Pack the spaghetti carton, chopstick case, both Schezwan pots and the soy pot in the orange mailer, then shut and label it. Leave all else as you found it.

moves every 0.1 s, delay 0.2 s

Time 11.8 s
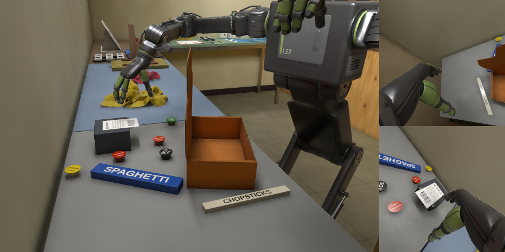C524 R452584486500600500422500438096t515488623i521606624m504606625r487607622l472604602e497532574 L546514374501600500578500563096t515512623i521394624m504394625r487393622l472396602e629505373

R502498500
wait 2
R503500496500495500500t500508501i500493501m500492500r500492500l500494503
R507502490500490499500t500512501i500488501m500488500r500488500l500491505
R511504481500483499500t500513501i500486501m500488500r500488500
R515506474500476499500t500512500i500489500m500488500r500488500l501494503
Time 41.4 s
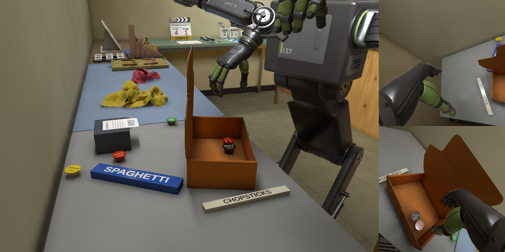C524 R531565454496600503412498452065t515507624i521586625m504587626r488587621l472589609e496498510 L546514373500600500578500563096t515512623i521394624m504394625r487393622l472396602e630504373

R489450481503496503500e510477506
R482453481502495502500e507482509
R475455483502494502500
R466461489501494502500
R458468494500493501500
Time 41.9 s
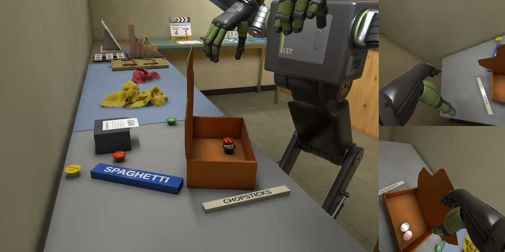C524 R523538443491599508416497445065t515507624i521586625m504587626r488587621l472589609e501485513 L546514373500600500578500563096t515512623i521394624m504394625r487393622l472396602e630504373

R451477498499492499500
R448488501499492498500
R447501502499493497500e487518522
R448513500499493497500e488520519
R453524498499494497500
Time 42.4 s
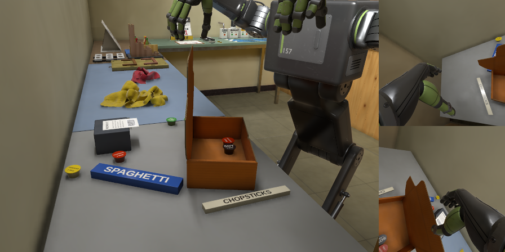C524 R495527440492599507425499434065t515507624i521586625m504587626r488587621l472589609e495490527 L546514374500600500578500563096t515512623i521394624m504394625r487393622l472396602e630504373

R459533495498495497500
R465540493498495498500
R469544493499496499500
R472545493499496499500
R475546494499496499500e495523497
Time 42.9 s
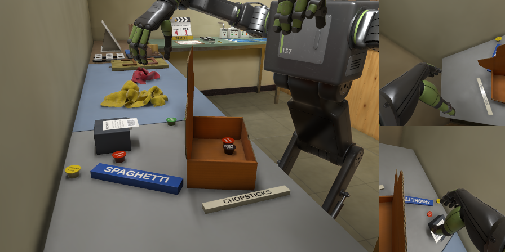C524 R475543438496600505432501427065t515507624i521586625m504587626r488587621l472589609e490501531 L546514374500600500578500563096t515512623i521394624m504394625r487393622l472396602e630504373

R476548496499496499500
R476548497498496499500
R476549499498496499500
R476548502498496499500
R477548504498495499500e499526498
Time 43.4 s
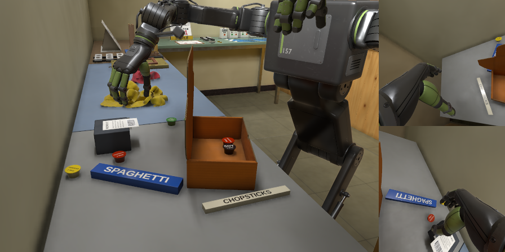C524 R460570435499600504438502422065t515507624i521586625m504587626r488587621l472589609e487515529 L546514374500600500578500563096t515512623i521394624m504394625r487393622l472396602e630504373

R478548505498495500500e500525495
R481548505498495500500e501527493
R485547506498496500500e502527493
R490539504
R496529503499499500500
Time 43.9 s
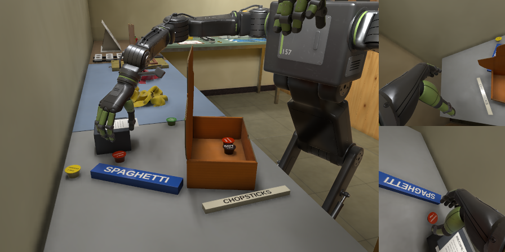C524 R448597437500600501445501416065t515507624i521586625m504587626r488587621l472589609e487530527 L546514374500600500578500563096t515512623i521394624m504394625r487393622l472396602e630505374

R499516501
R500505501
hold
hold
hold
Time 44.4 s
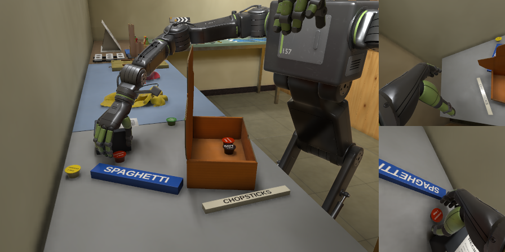C524 R446608438500600500446500416065t515507624i521586625m504587626r488587621l472589609e488538525 L546514374500600500578500563096t515512623i521394624m504394625r487393622l472396602e630504373

hold
hold
R501498501
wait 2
R501499501t500501500i500499500m500499500r500499500l500499500
R500505502t500505500i500495500m500495500r500495500l500494500
R500512503
R501515503t499505500i500495500m500495500r500495500l500495500
R501514502t499504500i500495500m500495500r500495500l500495500
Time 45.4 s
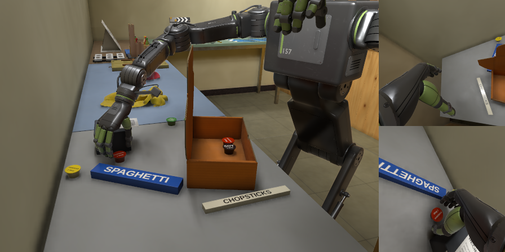C524 R446610438500600500446500416059t516509624i521583625m504584626r488584621l472584609e488538526 L546514374500600500578500563096t515512623i521394624m504394625r487393622l472396602e630504373

R501508501t500504500i500495500m500494500r500495500l500495500
Rt500504500i500495500m500494500r500495500l500495500
Rt500504500i500495500m500494500r500495500l500495500
Rt500504500i500495500m500494500r500495500l500495500
Rt500504500i500495500m500494500r500495500l500495500
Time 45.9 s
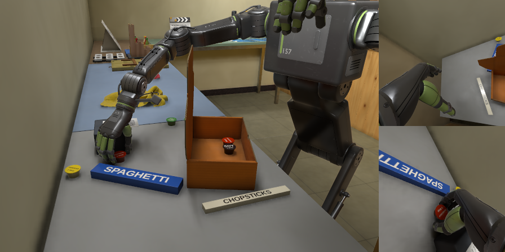C524 R446615438500600500446500416045t515516624i521576625m504576626r488577621l472577609e489541525 L546514374501600500578500563096t515512623i521394624m504394625r487393622l472396602e630504373

Rt500504500i500495500m500494500r500495500l500495500
Rt500505500i500495500m500494500r500495500l500495500
Rt500505500i500495500m500494500r500495500l500495500
Rt500500499i500495500m500494500r500495500l500495500
Rt500504499i500498499m500499499r500494500l500495500
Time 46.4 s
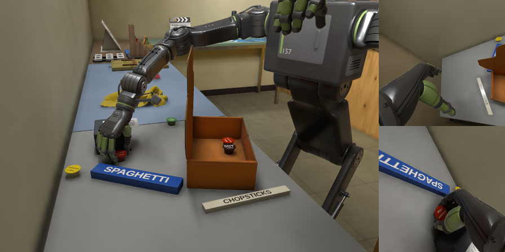C524 R446615439500600500446500416032t515521625i521569626m504567626r488569621l472569609e489541525 L546514374500600500578500563096t515512623i521394624m504394625r487393622l472396602e630504373

Rt500509499i500497499m500499499r500495500
Rt501515498i500496499
Rt501512498m500497499
Rt501511498i499492498m500494498r500498500l500498500
R501497501i499491498m501493498 L501500500500501500500
